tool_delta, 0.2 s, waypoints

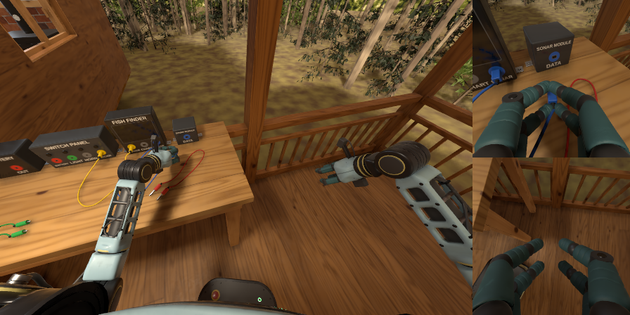R 310 446 325, -20 87 46, 92 0 40, 20, tips 19 -18 131, 19 18 131, -19 18 131, -19 -18 131. L -273 487 467, 10 52 85, 99 0 -12, 0, tips 19 2 131, 19 -7 132, -19 -4 130, -19 11 132. Base. Camera 565, 0 74 67, 100 0 0

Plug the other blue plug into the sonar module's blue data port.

R500501500500501500499t500499501i500500500m500500500r500500500 L524539550528513485501t500473480i500542465m500537469r500457466 B500500500
